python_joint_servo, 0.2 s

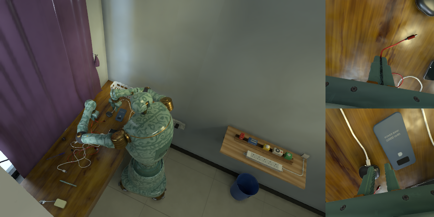R joints 73 16 -67 94 109 -125 9, 492 -31 335, -2 8 -100, -97 -24 0, 22. L joints 75 33 -68 93 110 -121 29, 536 174 326, 0 0 -100, -91 -41 1, 2. Torso joints 248. Base. Camera -570 743 2120, 35 -50 -80, -71 -69 12
right.servo_j([1.273, 0.279, -1.168, 1.638, 1.902, -2.183, 0.163])
right.gripper.move(0.022)
left.servo_j([1.311, 0.579, -1.179, 1.620, 1.915, -2.105, 0.511])
left.gripper.move(0.002)
torso.move(0.248)
base.move(0.000, 0.000, 0.000)

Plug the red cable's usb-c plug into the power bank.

left.servo_j([1.249, 0.620, -1.164, 1.641, 1.853, -2.058, 0.457])
left.gripper.move(0.004)
